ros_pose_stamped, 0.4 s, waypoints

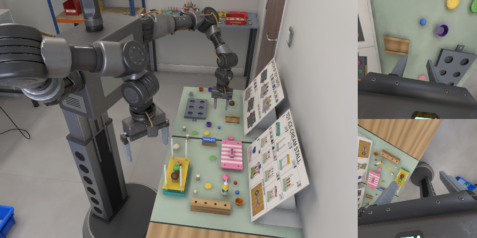R 415 -259 436, 0 0 -100, -47 -88 0, 110. L 383 500 80, 0 0 -100, -97 -26 0, 50. Base. Camera 781 -744 1019, -37 69 -62, 89 46 -2
right_pose: {position: {x: 0.4152, y: -0.2594, z: 0.4363}, orientation: {x: -0.970, y: 0.243, z: 0.001, w: 0.000}}
right_gripper: {position: 0.1100}
left_pose: {position: {x: 0.3834, y: 0.5002, z: 0.0797}, orientation: {x: 0.793, y: -0.609, z: -0.002, w: 0.001}}
left_gripper: {position: 0.0502}
base: {forward: 0.0000, left: 0.0000, turn_left: 0.000}

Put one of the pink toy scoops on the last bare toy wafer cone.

right_pose: {position: {x: 0.4152, y: -0.2595, z: 0.4363}, orientation: {x: -0.970, y: 0.243, z: 0.000, w: 0.000}}
left_pose: {position: {x: 0.3636, y: 0.6535, z: 0.0768}, orientation: {x: 0.801, y: -0.599, z: -0.001, w: 0.002}}
